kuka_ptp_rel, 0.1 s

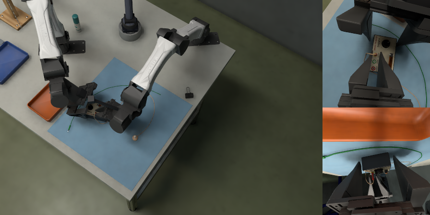R joints 6 4 127 28 55 -56, 372 -197 19, 22 61 -76, -93 36 1, 75. L joints 39 58 50 57 54 113, 407 -158 47, -22 -59 -78, -93 36 -1, 16. Camera 941 -39 1181, -42 10 -90, 12 99 6

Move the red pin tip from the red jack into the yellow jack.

R: PTP_REL {A1 -0.17, A2 -0.68, A3 -0.69, A4 2.15, A5 0.00, A6 -0.28}
L: PTP_REL {A1 -0.17, A2 -0.04, A3 -0.42, A4 1.76, A5 0.00, A6 -0.37}
L: GRIP(16.1)
